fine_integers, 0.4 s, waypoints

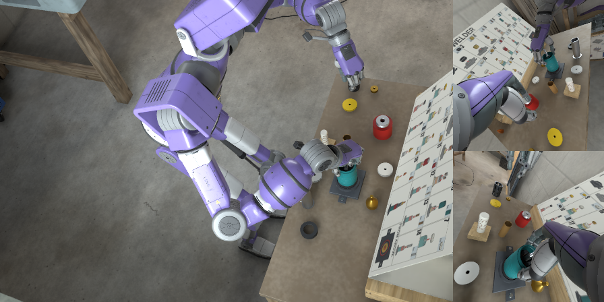R 434 -49 105, 2 -1 -100, 50 87 0, 49, tips 14 10 124, 24 73 125, 7 74 125, -10 43 55. L 381 186 183, 0 1 -100, -71 70 1, 13, tips 15 -27 124, 15 -67 126, 7 -43 74, -10 -40 66. Base. Camera 709 -817 1527, -38 42 -82, 91 35 -23
43401,-4908,10488,8080,30144,-26,4925,1407,975,12435,2422,7350,12471,654,7450,12475,-987,4287,5549,38113,18649,18309,-12098,28975,103,1339,1509,-2687,12430,1511,-6711,12571,667,-4342,7361,-998,-4042,6595,0,0,0

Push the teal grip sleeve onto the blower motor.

43333,-4969,9558,8087,30249,-149,3460,1927,5914,10929,2141,5094,11845,611,5140,11670,-985,4290,5542,38256,18657,18276,-12104,28986,108,1355,1438,-2617,12437,1503,-6682,12568,661,-4347,7353,-997,-4010,6552,41,-64,4
